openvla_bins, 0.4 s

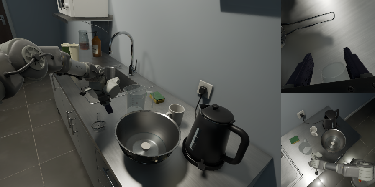R -167 65 865, 15 68 72, -30 -66 69, 64. Camera 566, 6 -87 -49

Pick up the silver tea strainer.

110 140 118 111 193 228 173
